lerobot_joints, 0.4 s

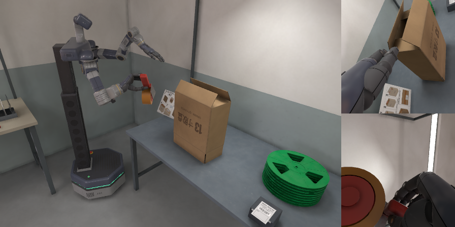R joints 75 68 16 44 94 -94 -115, 400 -706 601, 96 -21 -17, 27 67 69, 16, tips 15 30 124, 21 61 125, 4 61 125, -13 60 122, -28 60 109. L joints -37 99 -39 39 29 -94 29, 502 -255 601, 3 -2 -100, -86 50 -3, 30, tips 55 -104 74, 26 -143 96, 4 -154 102, -18 -145 97, -40 -122 85. Torso joints 660. Base. Camera 224 -1783 996, 25 85 -46, 96 -27 2
{"right_j1.pos": 75.0, "right_j2.pos": 67.7, "right_j3.pos": 15.5, "right_j4.pos": 44.1, "right_j5.pos": 93.8, "right_j6.pos": -93.9, "right_j7.pos": -115.1, "right_grip.pos": 17, "right_thumb_x.pos": 14.6, "right_thumb_y.pos": 29.6, "right_thumb_z.pos": 124.1, "right_index_x.pos": 20.9, "right_index_y.pos": 60.9, "right_index_z.pos": 124.6, "right_middle_x.pos": 4.2, "right_middle_y.pos": 61.2, "right_middle_z.pos": 124.9, "right_ring_x.pos": -12.7, "right_ring_y.pos": 60.0, "right_ring_z.pos": 121.6, "right_little_x.pos": -28.1, "right_little_y.pos": 59.9, "right_little_z.pos": 109.3, "left_j1.pos": -36.7, "left_j2.pos": 99.1, "left_j3.pos": -38.8, "left_j4.pos": 39.5, "left_j5.pos": 29.2, "left_j6.pos": -94.2, "left_j7.pos": 28.6, "left_grip.pos": 31, "left_thumb_x.pos": 55.4, "left_thumb_y.pos": -103.8, "left_thumb_z.pos": 74.1, "left_index_x.pos": 26.4, "left_index_y.pos": -143.2, "left_index_z.pos": 96.4, "left_middle_x.pos": 4.4, "left_middle_y.pos": -153.6, "left_middle_z.pos": 101.6, "left_ring_x.pos": -17.5, "left_ring_y.pos": -144.5, "left_ring_z.pos": 97.4, "left_little_x.pos": -39.8, "left_little_y.pos": -122.4, "left_little_z.pos": 85.0, "t1.pos": 660.4, "forward.pos": 0.0, "left.pos": 0.0, "turn_left.pos": 0.0}

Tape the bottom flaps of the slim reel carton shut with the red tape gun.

{"right_j1.pos": 74.8, "right_j2.pos": 67.5, "right_j3.pos": 15.5, "right_j4.pos": 44.8, "right_j5.pos": 93.9, "right_j6.pos": -93.8, "right_j7.pos": -114.6, "right_grip.pos": 2, "right_thumb_x.pos": 18.7, "right_thumb_y.pos": 60.4, "right_thumb_z.pos": 112.1, "right_index_x.pos": 20.2, "right_index_y.pos": 47.4, "right_index_z.pos": 119.5, "right_middle_x.pos": 4.5, "right_middle_y.pos": 56.2, "right_middle_z.pos": 122.8, "right_ring_x.pos": -11.7, "right_ring_y.pos": 53.4, "right_ring_z.pos": 119.4, "right_little_x.pos": -28.3, "right_little_y.pos": 60.0, "right_little_z.pos": 109.5, "left_j1.pos": -36.4, "left_j2.pos": 98.9, "left_j3.pos": -38.6, "left_j4.pos": 40.0, "left_j5.pos": 29.3, "left_j6.pos": -94.4, "left_j7.pos": 28.6, "left_grip.pos": 31, "left_thumb_x.pos": 56.1, "left_thumb_y.pos": -104.3, "left_thumb_z.pos": 74.2, "left_index_x.pos": 26.5, "left_index_y.pos": -142.7, "left_index_z.pos": 96.9, "left_middle_x.pos": 4.3, "left_middle_y.pos": -153.6, "left_middle_z.pos": 101.7, "left_ring_x.pos": -17.5, "left_ring_y.pos": -144.6, "left_ring_z.pos": 97.2, "left_little_x.pos": -40.2, "left_little_y.pos": -122.4, "left_little_z.pos": 85.7, "t1.pos": 660.6, "forward.pos": -26.6, "left.pos": -92.4, "turn_left.pos": 5.1}
